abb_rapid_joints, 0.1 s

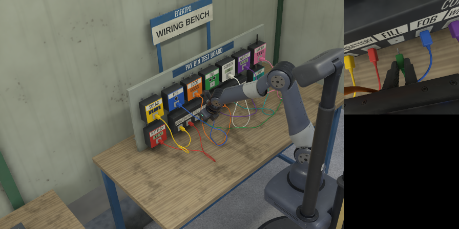R joints -18 29 89 -16 34 28, 584 136 65, 50 0 -87, 2 -100 1, 14. Torso joints 405. Base. Camera -602 1150 1242, 67 -46 -58, -62 -78 -8
MoveAbsJ [-18.1,29.1,89.0,-15.9,34.0,28.1], vmax, fine, tool0;
g_MoveTo 13.7;
Set_torso [405.5];
Set_base [0.0,0.0,0.0];

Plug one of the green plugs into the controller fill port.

MoveAbsJ [-18.0,29.5,88.4,-15.8,34.1,27.8], vmax, fine, tool0;
g_MoveTo 0.0;
